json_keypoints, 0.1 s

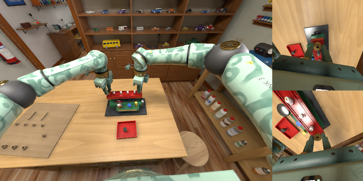R 531 -55 183, -1 0 -100, 92 -39 -1, 27. L 534 145 181, 0 0 -100, 93 -38 0, 27. Base. Camera 129 -5 591, 69 -5 -72, -7 -100 0
{"right": {"points": [532.1, -55.3, 302.7, 509.8, -45.9, 182.8, 552.9, -64.1, 182.5]}, "left": {"points": [533.5, 145.0, 300.6, 555.3, 136.2, 180.6, 512.0, 153.9, 180.6]}, "base": [0.0, 0.0, 0.000]}

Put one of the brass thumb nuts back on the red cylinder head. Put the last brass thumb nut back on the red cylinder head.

{"right": {"points": [531.3, -55.8, 297.8, 513.8, -48.2, 177.9, 547.7, -62.5, 177.7]}, "left": {"points": [532.8, 145.4, 296.0, 542.3, 141.6, 176.0, 523.8, 149.1, 176.0]}, "base": [0.1, 0.0, 0.000]}
